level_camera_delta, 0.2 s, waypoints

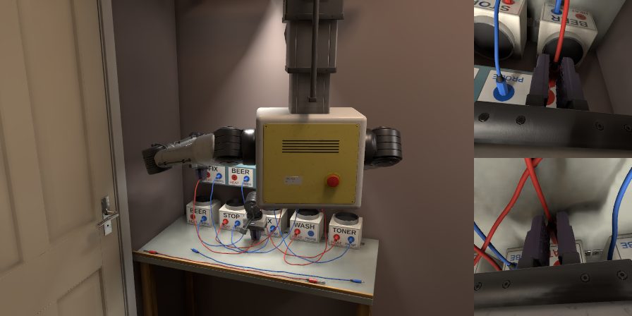R 76 810 1708, 7 98 20, -94 0 35, 13. L -166 574 1833, 4 99 11, -94 0 35, 13. Base. Camera 838, 0 26 97, 100 1 0

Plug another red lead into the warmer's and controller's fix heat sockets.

R500481500500500500487 L500500500500500500487 B500500500
